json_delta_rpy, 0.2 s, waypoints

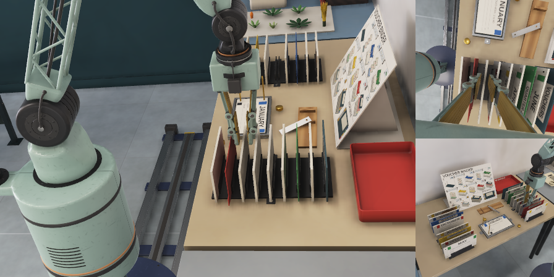R 100 -502 119, 2 0 -100, 0 -100 0, 24. Camera -1107 -678 942, 81 19 -56, 13 -98 -13

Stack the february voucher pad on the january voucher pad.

{"arm": {"position": {"x": -1.4, "y": 0.4, "z": -1.5}, "rotation": {"roll": -0.2, "pitch": 1.3, "yaw": 0.1}}}
